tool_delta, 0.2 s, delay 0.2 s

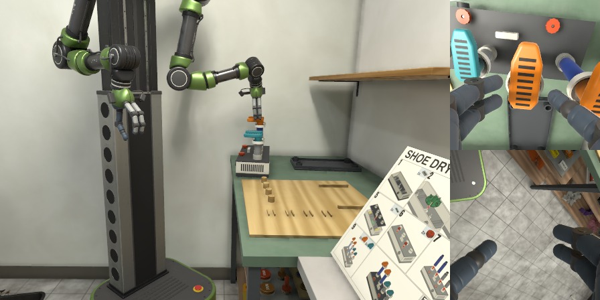R -300 158 1003, 29 93 -24, 72 -37 -59, 60, tips 0 -39 145, 12 38 146, -12 38 146. L 162 150 1526, 10 99 -4, 14 3 99, 48, tips 0 33 145, 12 -32 146, -12 -32 146. Base. Camera 396, 0 21 98, 100 -1 0

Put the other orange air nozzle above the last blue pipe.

R500500500500500500501t500500500i500500500m500500500 L574518450498505468522t500511500i500490500m500488500 B500500500
